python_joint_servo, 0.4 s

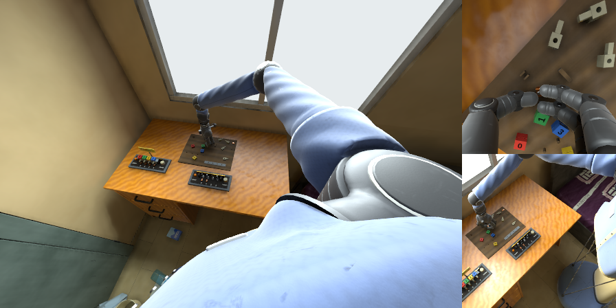R joints 80 28 -116 67 -58 3 -50, 883 -275 776, 0 0 -100, -100 -3 0, 0, tips 0 -13 159, 15 10 161, -15 8 159. Torso joints 859. Base. Head -30 53. Camera 124 -43 1666, 52 -30 -80, -50 -87 0
arm.servo_j([1.402, 0.493, -2.032, 1.170, -1.010, 0.058, -0.866])
arm.gripper.move(0.000)
arm.move_thumb(0.000, -0.013, 0.159)
arm.move_index(0.015, 0.010, 0.161)
arm.move_middle(-0.015, 0.008, 0.159)
torso.move(0.859)
base.move(0.000, 0.000, 0.000)
head.move(-0.520, 0.920)

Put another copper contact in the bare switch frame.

arm.servo_j([1.434, 0.548, -2.026, 1.331, -1.018, -0.016, -0.836])
arm.move_thumb(0.000, -0.011, 0.157)
arm.move_index(0.015, 0.006, 0.159)
arm.move_middle(-0.015, 0.009, 0.158)
